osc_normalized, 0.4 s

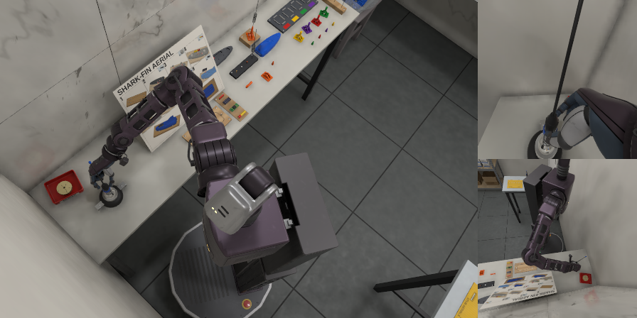R 395 -299 119, -1 49 -87, 100 2 -1, 17, tips 13 19 104, 13 59 106, 5 37 62, -9 34 55, -18 33 49. Base. Camera 206 175 1389, -20 -34 -92, -96 25 12

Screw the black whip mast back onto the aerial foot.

[0.000, 0.007, 0.006, 0.020, -0.009, 0.267, 0.73, -0.001, 0.033, -0.001, 0.000, -0.035, 0.000, 0.000, 0.000, 0.000, 0.000, 0.000, 0.000, 0.000, 0.000, 0.000, 0.000, 0.000, 0.000]
